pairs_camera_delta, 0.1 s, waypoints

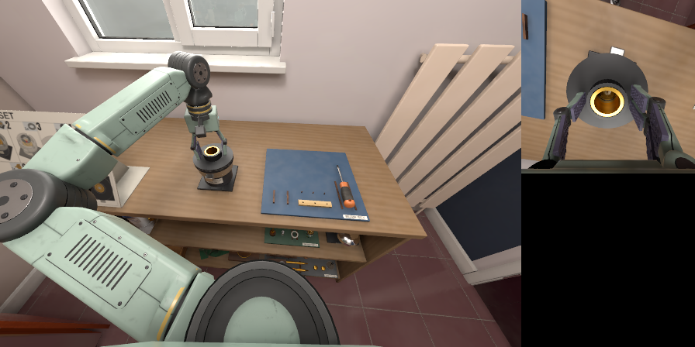R -164 -74 583, 0 67 74, -99 11 -10, 72. Base. Camera 521, 0 -67 -74

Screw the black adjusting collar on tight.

position x=+0 y=-7 z=-7 rotation rx=+0.2 ry=-0.2 rz=-0.4 | base forward=+0 left=+0 turn_left=+0.0
